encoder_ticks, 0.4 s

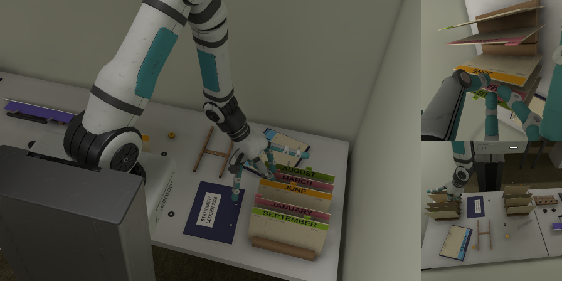R joints 25 36 133 -96 34 42, 378 -304 199, -3 -60 -80, 90 34 -29, 16, tips 0 -16 147, 113 -36 129, 9 13 147, -10 13 147, -111 -36 131. Torso joints 836. Base. Camera -487 -351 1135, 70 18 -69, 27 -96 2
2334,2452,3557,950,2437,2527,16,0,-16,147,113,-36,129,9,13,147,-10,13,147,-111,-36,131,836,0,0,2048

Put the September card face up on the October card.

2507,2363,3623,831,2304,2656,17,0,-16,146,113,-36,129,9,13,147,-10,14,147,-113,-37,129,836,0,0,2048
